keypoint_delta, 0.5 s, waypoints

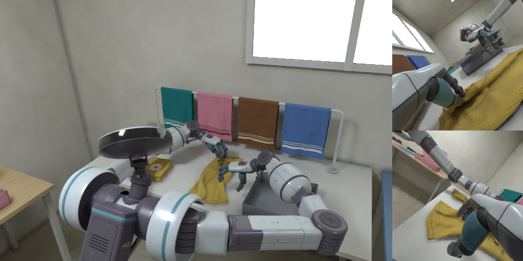R 132 935 1261, -30 94 16, -83 -34 43, 79, tips 21 8 153, 29 108 154, 6 108 155. L 112 954 1552, 44 87 -22, -74 49 47, 0, tips 21 -53 154, 37 -62 155, 4 -62 156. Base. Camera 1816, -2 44 90, 100 4 0

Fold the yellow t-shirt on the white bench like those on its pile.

R505504503500500501500500501t500500500i500500500m500500500 L498509501501498498500498498t503471488i491517492m502510495 B500500500
